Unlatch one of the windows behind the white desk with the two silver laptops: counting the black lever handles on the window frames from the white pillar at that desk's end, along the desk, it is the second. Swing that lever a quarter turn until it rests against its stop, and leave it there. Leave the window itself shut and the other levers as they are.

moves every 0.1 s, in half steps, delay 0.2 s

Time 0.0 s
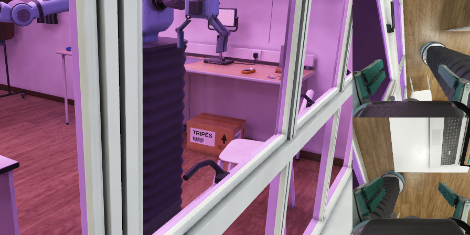C517 R312560598500600500415500552120e355522636 L521539536500600500415500553120e561487580

hold
L501504497
L503520486495504498500
L507544468485510495500
L509570450477516489500
L508588435468520488500e499596485
L504596428462524484500e498618490
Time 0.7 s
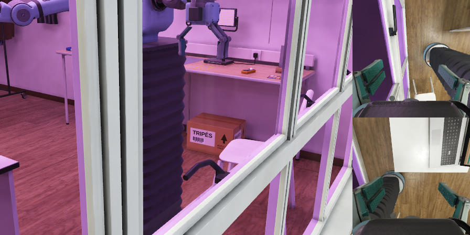C517 R312560598500600500415500552120e355522636 L522545532502600494417505556120e562491579

L492592431458524485500
L486574439458520485500
L482564456464516488500
L483542470471512489500
L489522483481506494500
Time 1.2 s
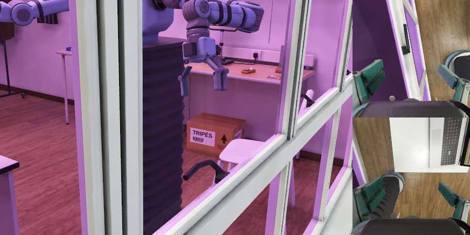C517 R312560598500600500415500552120e355522636 L522567516510593464431532565120e560517578

L495508493490502497500
L497502499496500499500
hold
hold
L494526483491498486460
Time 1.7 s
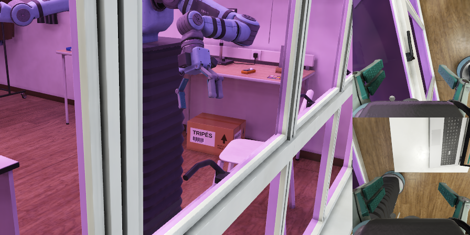C517 R312560598500600500415500552120e355522636 L520571512512588453436542564120e558528580

L485554465484496474460
L476572458479492467460
L475574456478490463460
L480574450477490461473
L485572446478492463500
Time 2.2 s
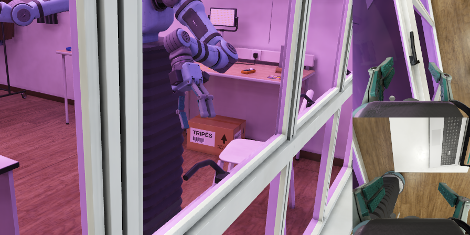C517 R313560598500600500415500552120e355522636 L518582505527580446442558557073e541550581

L490574438476494464500
L495572434477496466500
L498560437482498475500
L501550440488500483500
L504536452493502492500
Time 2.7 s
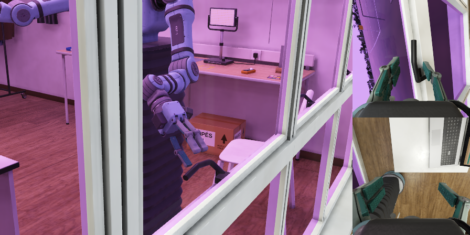C517 R312560598500600500415500552120e355522636 L516601489553557438460582541057e510564582

L504524464
L503514480
hold
hold
hold
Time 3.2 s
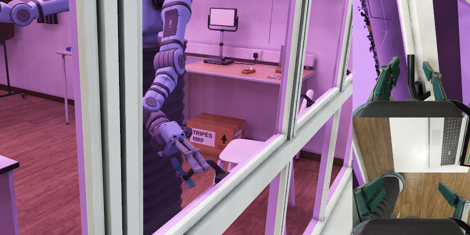C517 R312560598500600500415500552120e355522636 L518608479556552435465586538057e499555571

L500500500500500500460
L500500500500500500460
L500500500500500500460
L500500500500500500469
hold
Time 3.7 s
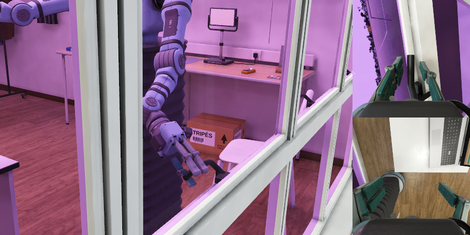C517 R312560598500600500415500552120e355522636 L517608479556552435465586538032e499555571

hold
hold
hold
L501500502498500501500
L501492504489500506494
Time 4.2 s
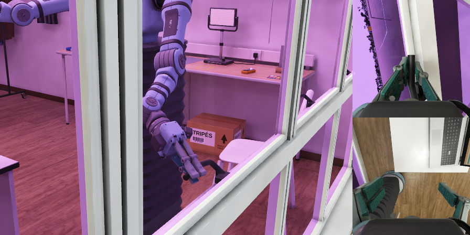C517 R312560598500600500415500552120e355522636 L518608479556552435465586538015e499555570

L505480507481500513504
L507472512471500519500
L508466516465500521500
L511466519463500520500
L512468521463500520500
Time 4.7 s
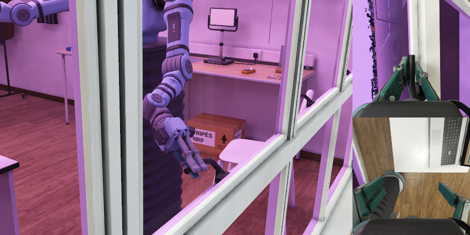C517 R312560598500600500415500552120e355522636 L518604480551548428457586527015e505560576

L512472521464498519500
L513474523463498522500
L513476525465498521500
L516478526465500521500
L517480528464498524500
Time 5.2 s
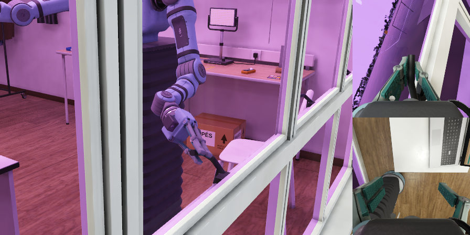C517 R312560598500600500415500552120e355522636 L521597485543531415441581500015e517566588

L517482530464498524500
L517488530466498523500
L517490530468498522500
L518492532466498523500
L520496531468498522500
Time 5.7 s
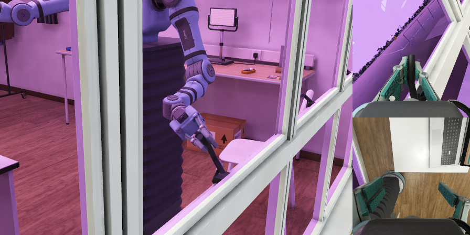C517 R312560598500600500415500552120e355522636 L525591492539511408427565477015e525568597

L520500531468498522500
L521502533468498524500
L520506531468496524500
L520508531468496524500
L520512531470496524500
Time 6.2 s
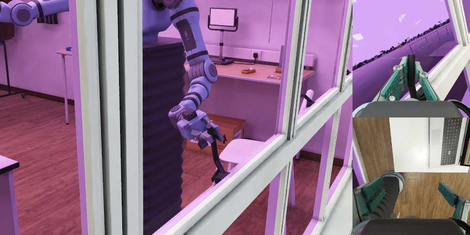C517 R312560598500600500415500552120e355522636 L530589500537489408417540462015e528569603

L519514529471498525500
L515516524476498522500
L511514517483498517500
L505512507491498512500
hold
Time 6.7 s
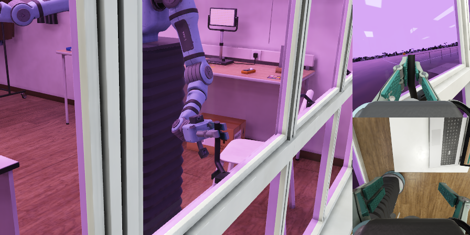C517 R312560599500600500415500552120e355522636 L535590508541471414412513454015e524571604

hold
L501510502
L501510504499500504540
L499510504499500504540
L498508507498500505540
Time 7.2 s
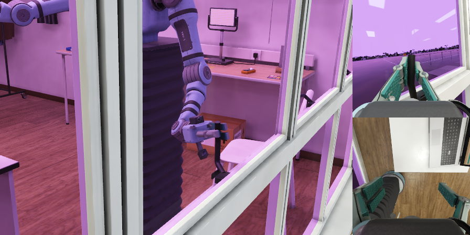C517 R312560599500600500415500552120e355522636 L535590508542470414412512453015e523571603

L493502515499498504540
L486502531499498503540
L474504552498500501540
L467506572498502501535
L461506585
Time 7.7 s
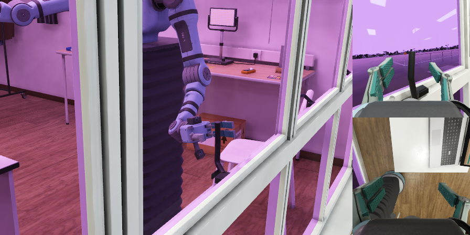C517 R312560598500600500415500552120e355522636 L533592512543471415413509452091e522572606

L459508587499500498500
L463506575
L472504557
L484502531
hold
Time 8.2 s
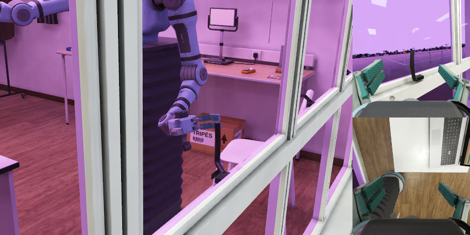C517 R312560598500600500415500552120e355522636 L523594532543472414412510453120e520574624

hold
hold
L500500500
hold
hold
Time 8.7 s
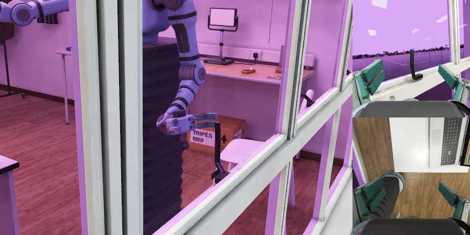C517 R312560598500600500415500552120e355522636 L522594535543471414412510453120e519574626

hold
hold
hold
hold
hold
hold
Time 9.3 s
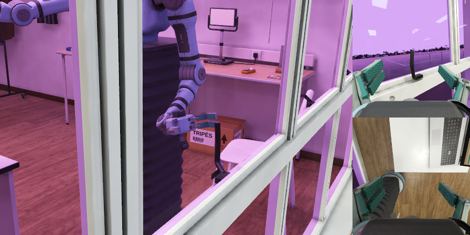C517 R312560598500600500415500552120e355522636 L522594535543471414412510453120e519574626

hold
hold
hold
hold
hold
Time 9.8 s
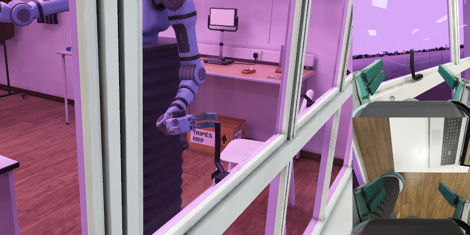C517 R312560598500600500415500552120e355522636 L522594535543471414412510453120e519574626

done
